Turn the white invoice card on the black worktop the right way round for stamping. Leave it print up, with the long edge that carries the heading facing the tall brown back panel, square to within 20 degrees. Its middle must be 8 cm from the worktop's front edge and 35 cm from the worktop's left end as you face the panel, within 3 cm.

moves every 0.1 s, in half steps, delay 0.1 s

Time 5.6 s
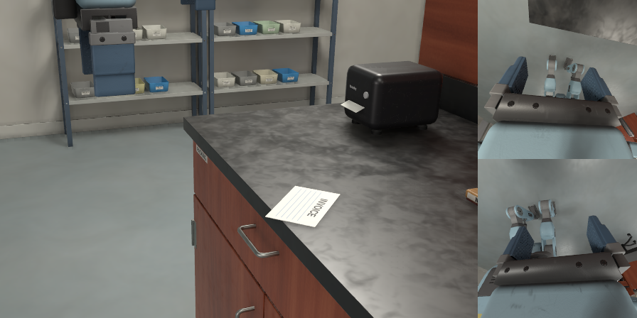C521 R467536404500600500534500406094e441504309 L481533551500600500534500406094e390501591

hold
R505500507500502500500
R514502513500506500500
R525506524500508500500
R534510534500512500500
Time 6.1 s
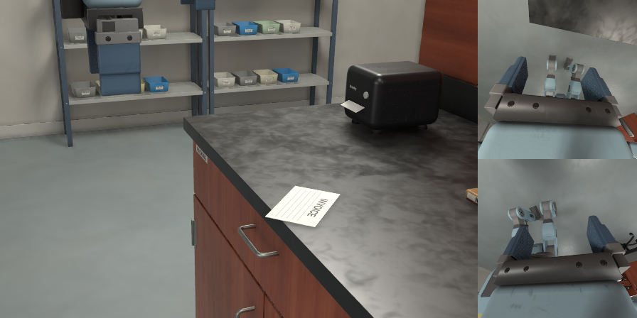C521 R469536406500600500531500405094e443503310 L481533551500600500534500406094e390501591

R545518546500518500500
R556526555500520500500
R561536561500522500500e544498559
R561544561500524500500e542496565
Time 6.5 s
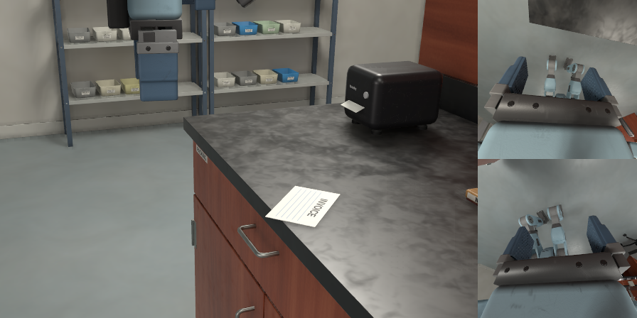C521 R480541417499600500519500402094e451503320 L481533551500600500534500406094e390501591

R561550561499524498500
R562556561501522497500
R562562561502522499500
R561570561502522499500
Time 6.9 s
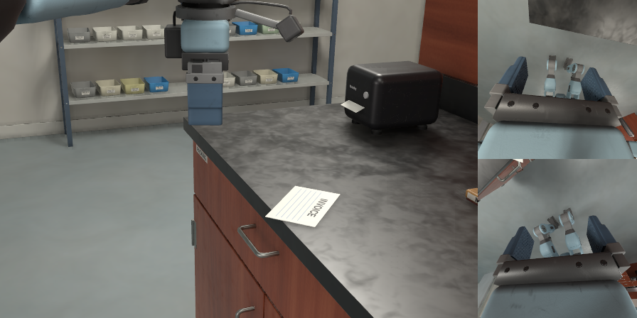C521 R494552430500600500501500400094e460504334 L481533551500600500534500406094e390501591

R561576561501522497500
R562580561499524498500
R562586561500524500500e529530583
R561592561502522499500e525536585
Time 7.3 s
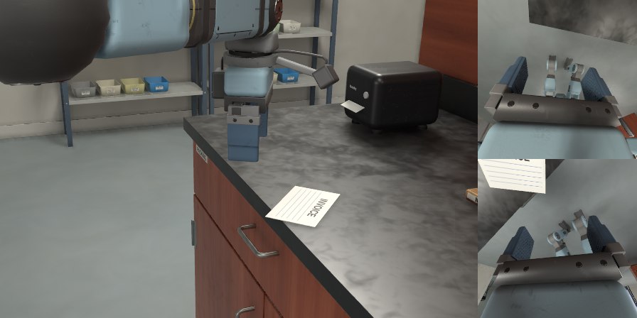C521 R507569444499600500483499401094e468511350 L481533551500600500534500406094e390501591

R555584553501520497500e519542577
R544568542501516497500
R530550531502512499500
R519536520500508500500
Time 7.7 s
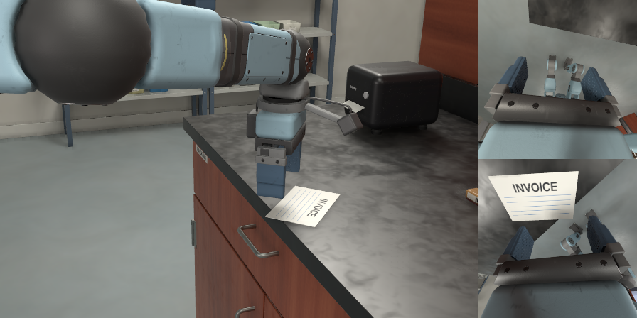C521 R518586455500600500470500405094e472519367 L481533551500600500534500406094e390502591

R514520512499504498500
hold
R500500500
hold
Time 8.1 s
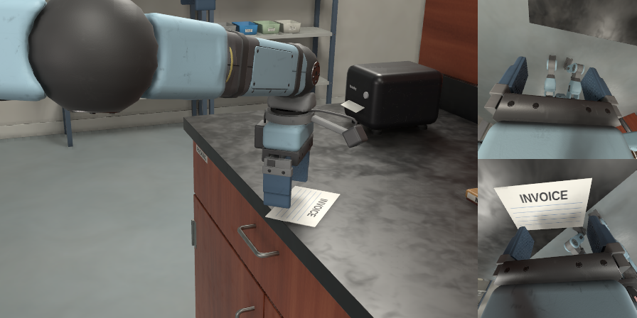C521 R520590457500600500467500406094e472522371 L481533551500600500534500406094e390502591

hold
R506504500
R515508500
R529514501
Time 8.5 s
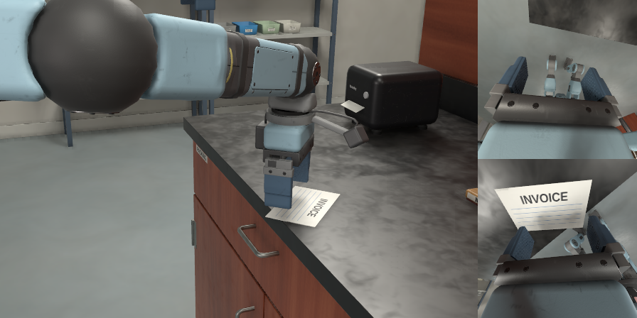C521 R521590457500600500467500405094e472522372 L481533551500600500534500406094e390502591

R539520501
R533526501
R513528501
R502518499
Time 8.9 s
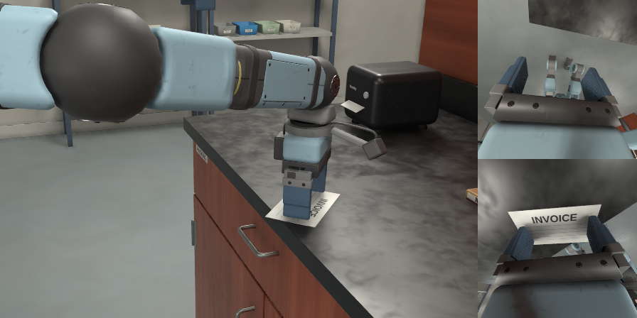C521 R528595457500600500467500406094e473525376 L481533551500600500534500406094e390502591

R499510498
R500510500
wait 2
R498512505500496500500
R496514517500492500500
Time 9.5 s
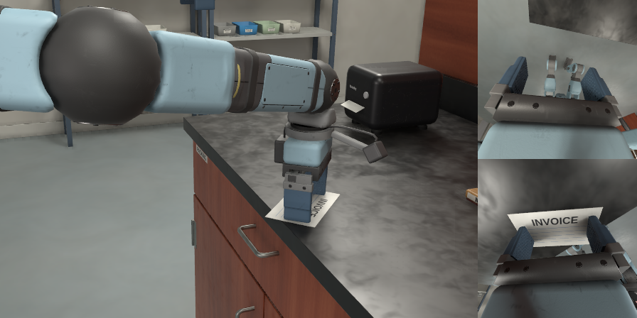C521 R528595457500600500467500406093e473526377 L481532551500600500534500406094e390502591

R493516531500484500500
R492516542500478500500
R490516548500476500500
R489516550500474500500
